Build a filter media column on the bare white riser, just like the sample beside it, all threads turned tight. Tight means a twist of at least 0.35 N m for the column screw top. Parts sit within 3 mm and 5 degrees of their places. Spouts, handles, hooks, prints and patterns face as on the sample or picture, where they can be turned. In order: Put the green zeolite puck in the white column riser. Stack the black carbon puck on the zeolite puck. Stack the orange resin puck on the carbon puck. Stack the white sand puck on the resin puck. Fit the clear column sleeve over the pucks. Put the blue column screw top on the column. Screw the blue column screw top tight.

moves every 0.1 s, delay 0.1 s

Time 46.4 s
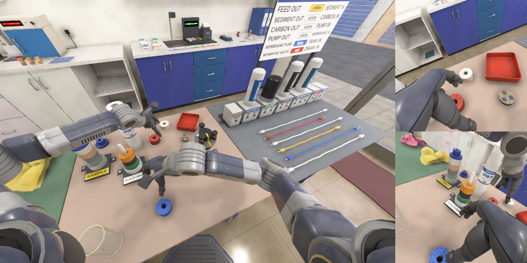C546 R460616300474594476431500573083t515498625i523596625m506596625r490540566l479539560e561606301 L448621376535593512537498407083t515502625i524405626m507404626r490460566l479461560e385561285 E500546

L499520547500487503500e535514536
L496521546500487503500e537515533
L494521545500487502500e539515530
L491519542501489502500e538514525
L490518536501491502500e536515519
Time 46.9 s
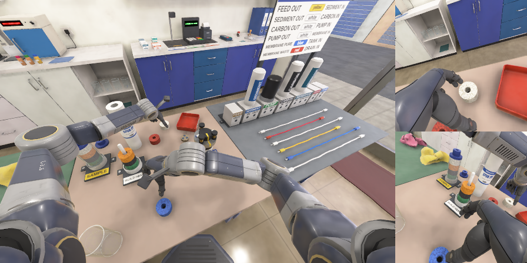C546 R460616300475594476431500573083t515498625i523596625m506596625r490540566l479539560e560606301 L446634404528594520559499419083t515502625i524405626m507404626r490460566l479461560e407570306 E500546

L492514523500493501500e529511514
L494510512500496501500
L496505505
hold
hold
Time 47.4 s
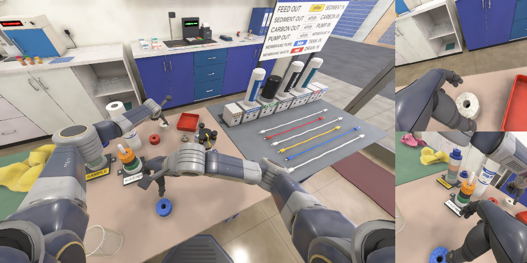C546 R460616300474594476431500573083t515498625i523596625m506596625r490540566l479539560e560606301 L444639412526594521564500423083t515502625i524405626m507404626r490460566l479461560e416574310 E500546

hold
hold
hold
L500499498
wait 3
L500505498t500497500i500504500m500504500
L500512498
